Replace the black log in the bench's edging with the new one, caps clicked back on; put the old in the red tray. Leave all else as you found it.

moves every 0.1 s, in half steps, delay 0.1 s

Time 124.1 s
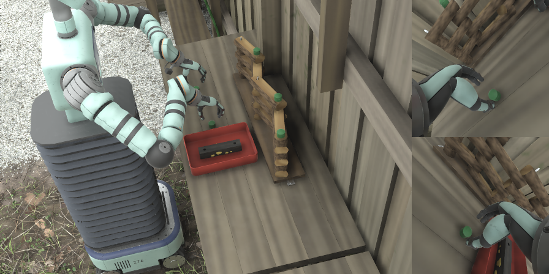C546 R464828598500600500598500520048t513509605i520570605m505570606e426790520 L448828651500600500402500480049t512491605i520430605m505430605e395789715

hold
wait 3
R500498498 L502496498
hold
hold
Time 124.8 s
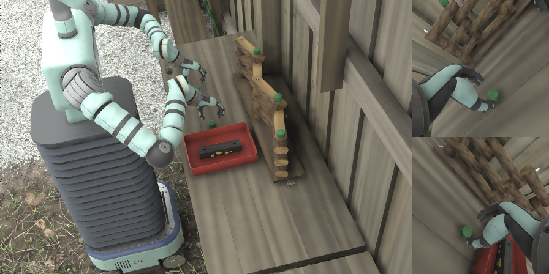C546 R464828598500600500598500520048t513509605i520570605m505570606e426790520 L449828650500600500402500481049t512491605i520430605m505430605e395788715

hold
R498520500t500504500i500495500m500495500 L498520500t500495500i500506501m500505500
R498540500 L500540500
R498544500t500504500i500495500m500495500 L500544498i500505500m500505500
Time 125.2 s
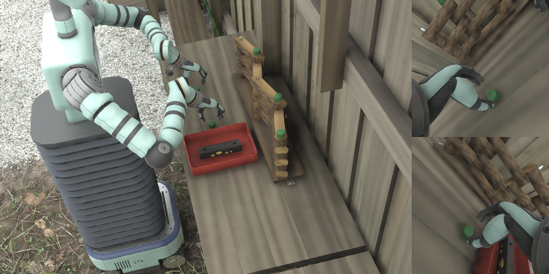C546 R464833598500600500598500520042t513511605i520566605m505566606e425792520 L449833650500600500402500481042t513488605i520434606m505434605e394790714

R498536498t500504500i500495500m500494500 L498536498t500496500i500506500m500505500
R498520498t500504500i500494500m500494500 L496522499t500496500i500506500m500505500
R498504500t500504500i500494500m500494500 L498504500t500496500i500506500m500505500
Rt500505500i500494500m500494500 Lt500496500i500506500m500506500
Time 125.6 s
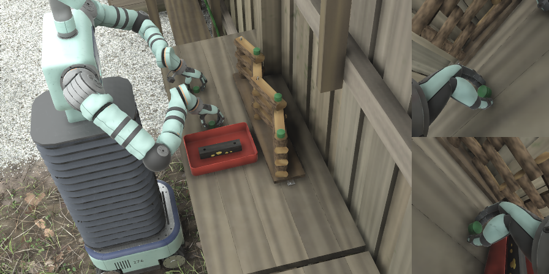C546 R464838597500600500598500520031t513516605i520560606m505560606e423794520 L449838650500600500402500481031t513484605i520441606m505439605e392793713

Rt500505500i500494500m500494500 Lt500495500i500506500m500505500
Rt500505500i500494500m500494500 Lt500495500i500506500m500506500
Rt500505500i500494500m500494500 Lt500495500i500507500m500506500
Rt500501500i500494500m500494500 Lt500495500i500507500m500506500
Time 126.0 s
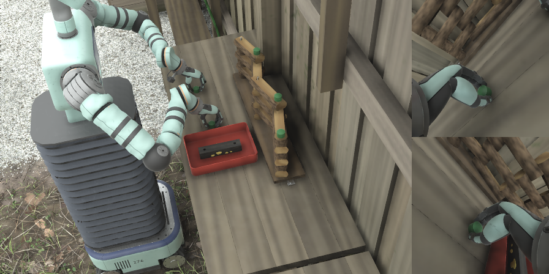C546 R464838598500600500598500520021t513520605i521554606m505553606e423794520 L449838650500600500402500481020t513480605i520447606m505446606e392793713

Rt500505499i499498499m500498499 Lt500496499i499502499m500501499
Rt500507498 Lt501493498i499502498m500501498
Ri499499499m500499498
hold
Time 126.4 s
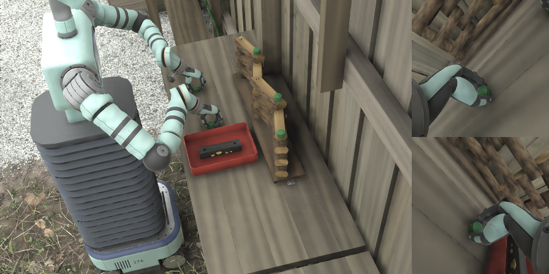C546 R464838597500600500598500520020t513521605i520553606m505553606e423794520 L449838650500600500402500481019t513479604i520448605m505446605e392793713

Lt500495499
hold
hold
R498480500 L498482500
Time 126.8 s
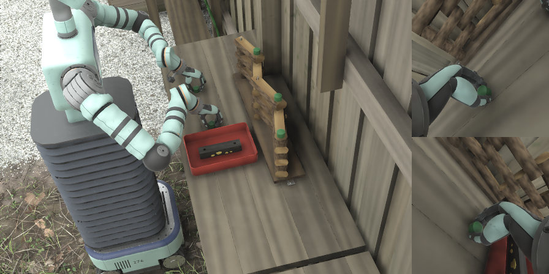C546 R464838597500600500598500520020t513521604i520554606m505553605e423794520 L449838650500600500402500481019t513479604i520448605m505446605e392793713

R498460500 L498464500e513486503
R500438500 L500444500e517478504
R502420500 L500428500e521472503
R509410502 L507420503
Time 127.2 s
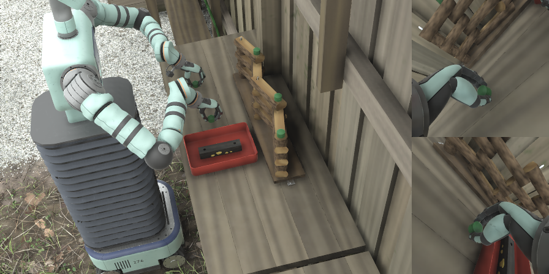C546 R465826597500600500598500520020t513521604i520554606m505553605e427790520 L449827650500600500402500480019t512479604i520448605m505446605e395788715

R519410504 L515418505
R536408504 L532416507
R548406506 L546416512
R555406508 L554418515
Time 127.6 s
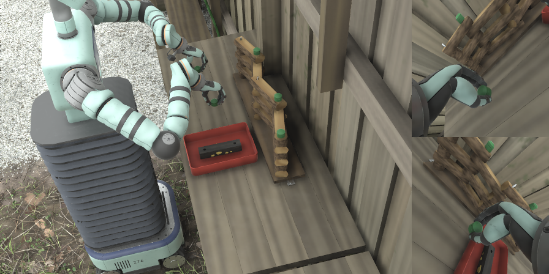C546 R472806598500600500598500520020t513521604i520554606m505553605e435779522 L456809652500600500402500481019t512479604i520448605m505446605e402778715

R559408509 L557418516
R563412508 L559418516
R567416508 L561420517
R577426507 L566426518
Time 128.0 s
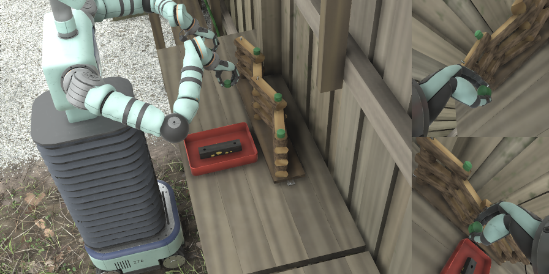C546 R487787600499600500598501520020t513521604i520554606m505553605e442767529 L470792656500600500402499481019t512479604i520448605m505446605e409767713

R586440509502502498500 L572434519
R588464509 L579444521
R584488508 L581456525
R556514504 L579476525
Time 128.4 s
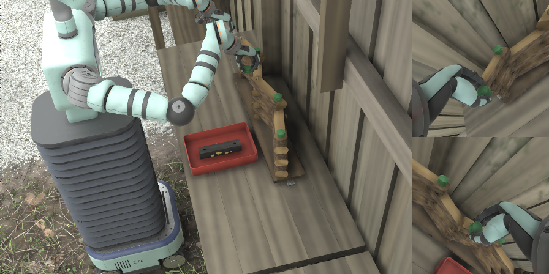C546 R506779602499600500598501519020t513521604i520554606m505553605e446761539 L487779661499600499402499481019t512479604i520448605m505446605e415759707

R525530501 L570496521
R506524501 L544516513
L517530504
L503524503
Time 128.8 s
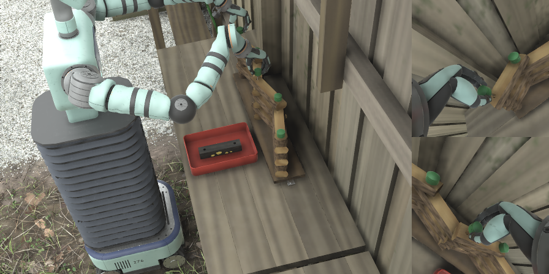C546 R510784603500600500598500519020t513521604i520554606m505553605e446763540 L499783664500600500402499481019t512479604i520448605m505446605e417759702

hold
hold
hold
R496510499 L498508498
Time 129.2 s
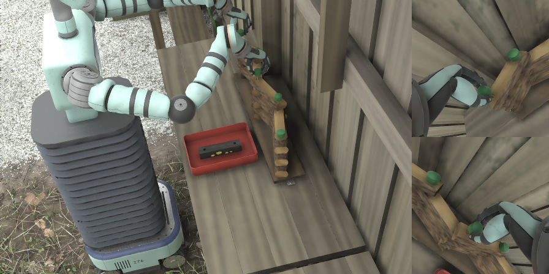C546 R510784603500600500598500519020t513521604i520554606m505553605e446763540 L499784664500600500402500481019t512479604i520448605m505446605e417760702

R496520499 L496518499
R496522501500498500500 L496522499
R498518500 L498518498
R498510498 L498510500
